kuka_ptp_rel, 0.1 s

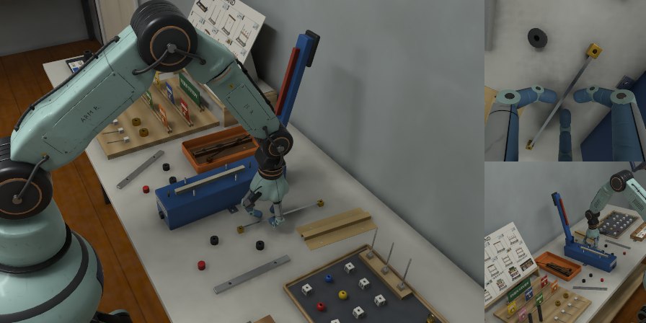R joints 8 39 100 2 33 -95, 487 -72 16, 0 0 -100, 9 100 0, 29, tips 0 -22 133, 19 11 133, -19 11 133. Torso joints 268. Base. Camera 13 -769 863, 39 68 -62, 87 -49 0

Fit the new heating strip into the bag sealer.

PTP_REL {A1 0.00, A2 0.04, A3 0.18, A4 0.02, A5 -0.23, A6 -0.02}
GRIP(28.5)
